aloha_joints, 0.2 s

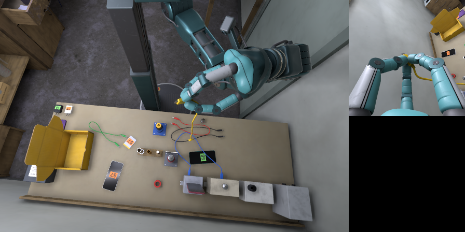R joints 61 79 81 -109 -73 -158, 76 -482 747, -91 -29 -31, 29 9 -95, 3, tips 0 -7 149, 9 5 151, -10 6 151. Torso joints 737. Base. Camera 37 -621 1072, 2 30 -95, 100 -4 1
[1.062, 1.370, 1.406, -1.894, -1.278, -2.763, 0.02, 0.000, -0.007, 0.149, 0.009, 0.005, 0.151, -0.010, 0.006, 0.151, 0.737, 0.000, 0.000, 0.000]

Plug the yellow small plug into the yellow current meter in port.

[1.053, 1.372, 1.395, -1.906, -1.281, -2.755, 0.00, 0.000, -0.005, 0.148, -0.004, 0.003, 0.145, 0.003, 0.004, 0.145, 0.737, 0.019, -0.001, -0.054]
